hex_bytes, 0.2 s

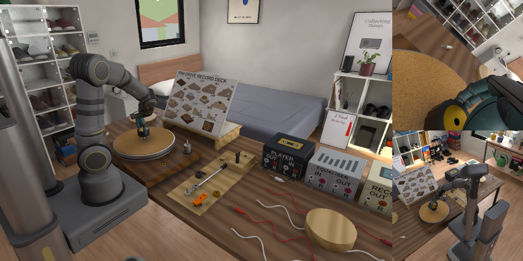R -267 495 1015, 3 100 2, -56 0 83, 48, tips 12 8 105, 18 69 105, 3 69 106. Base. Camera 1417, -1 44 90, 100 2 0

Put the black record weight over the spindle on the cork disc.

8057FB83A800800800968800800800800800800800800800800800800
